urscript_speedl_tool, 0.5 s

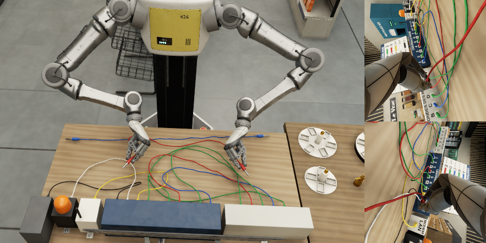R -176 1156 780, -46 55 -70, 84 1 -54, 1, tips 16 38 135, 17 62 136, 7 49 67, -11 46 60. L 266 1157 759, 38 56 -74, 89 0 45, 1, tips 16 -38 135, 18 -61 136, 7 -48 68, -11 -47 60. Base. Camera 1246, 2 76 65, 100 -3 0

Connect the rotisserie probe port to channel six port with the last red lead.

speedl(in_tool([-0.019, 0.227, 0.027, -0.60, 0.00, -0.41]), a=5) # right
rq_move(255) # right
set_thumb([0.000, 0.000, 0.000]) # right
set_index([0.000, 0.000, 0.000]) # right
set_middle([0.000, 0.000, 0.000]) # right
set_ring([0.000, 0.000, 0.000]) # right
speedl(in_tool([-0.048, -0.133, 0.077, 0.57, 0.00, 0.39]), a=5) # left
rq_move(255) # left
set_thumb([0.000, 0.000, 0.000]) # left
set_index([0.000, 0.000, 0.000]) # left
set_middle([0.000, 0.000, 0.000]) # left
set_ring([0.000, 0.000, 0.000]) # left
set_base([0.000, 0.000, 0.000])
